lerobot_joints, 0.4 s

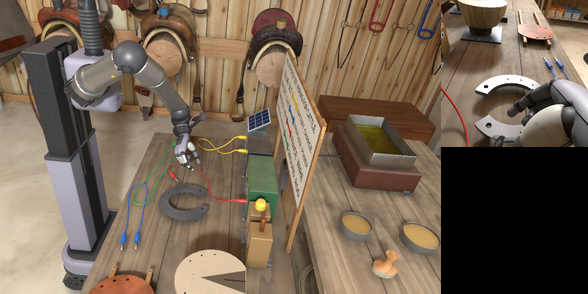R joints 134 25 22 122 79 74 30, 464 -246 108, 60 -17 -79, -40 -91 -11, 16, tips 12 19 104, 13 60 105, 5 36 63, -8 34 56. Torso joints 786. Base. Camera 563 -1122 759, -1 84 -54, 100 6 7
{"j1.pos": 133.7, "j2.pos": 25.2, "j3.pos": 22.4, "j4.pos": 121.6, "j5.pos": 79.2, "j6.pos": 74.2, "j7.pos": 29.8, "grip.pos": 20, "thumb_x.pos": 12.5, "thumb_y.pos": 19.1, "thumb_z.pos": 104.4, "index_x.pos": 12.7, "index_y.pos": 59.7, "index_z.pos": 105.2, "middle_x.pos": 5.2, "middle_y.pos": 36.1, "middle_z.pos": 62.6, "ring_x.pos": -8.0, "ring_y.pos": 33.7, "ring_z.pos": 55.6, "t1.pos": 785.9, "forward.pos": 0.0, "left.pos": 0.0, "turn_left.pos": 0.0}

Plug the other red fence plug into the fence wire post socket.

{"j1.pos": 129.5, "j2.pos": 20.0, "j3.pos": 32.0, "j4.pos": 120.8, "j5.pos": 101.9, "j6.pos": 82.8, "j7.pos": 34.6, "grip.pos": 20, "thumb_x.pos": 12.4, "thumb_y.pos": 19.1, "thumb_z.pos": 104.5, "index_x.pos": 12.7, "index_y.pos": 59.7, "index_z.pos": 105.2, "middle_x.pos": 5.1, "middle_y.pos": 36.3, "middle_z.pos": 62.9, "ring_x.pos": -8.0, "ring_y.pos": 33.7, "ring_z.pos": 55.5, "t1.pos": 785.8, "forward.pos": 0.0, "left.pos": 0.0, "turn_left.pos": 0.0}
